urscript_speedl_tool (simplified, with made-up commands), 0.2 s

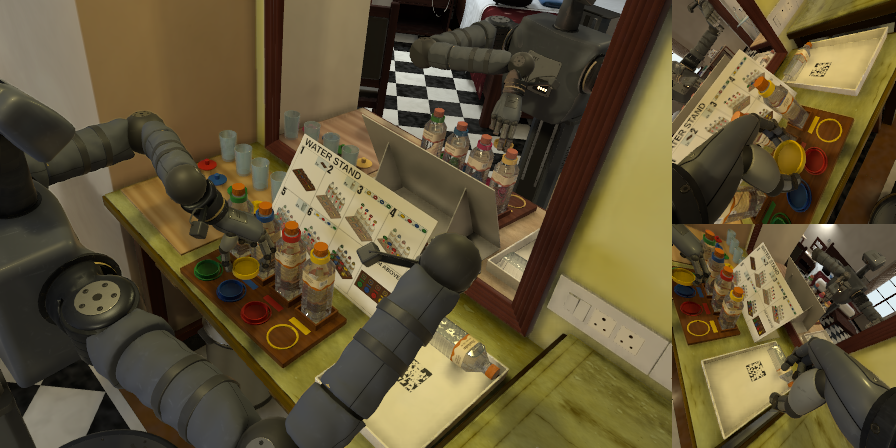R 178 654 626, 0 100 0, 18 0 98, 24, tips 15 20 124, 15 74 126, 6 44 74, -10 40 66, -22 39 60. L -123 800 866, -1 100 1, -98 -1 -21, 49, tips 15 -13 125, 24 -78 126, 6 -78 125, -10 -43 55, -22 -42 51. Base. Camera 966, 5 62 79, 100 -7 0

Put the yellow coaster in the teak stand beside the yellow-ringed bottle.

right: speedl(in_tool([0.000, 0.000, 0.000, 0.00, 0.00, 0.00]), a=5)
right: rq_move(192)
right: set_thumb([0.000, 0.000, 0.000])
right: set_index([0.000, 0.000, 0.000])
right: set_middle([0.000, 0.000, 0.000])
right: set_ring([0.000, 0.000, 0.000])
right: set_little([0.000, 0.000, 0.000])
left: speedl(in_tool([0.176, -0.119, 0.069, 0.02, 0.03, 0.19]), a=5)
left: rq_move(163)
left: set_thumb([0.000, 0.000, 0.000])
left: set_index([0.000, 0.000, 0.000])
left: set_middle([0.000, 0.000, 0.000])
left: set_ring([0.000, 0.000, 0.000])
left: set_little([0.000, 0.000, 0.000])
set_base([0.000, 0.000, 0.00])
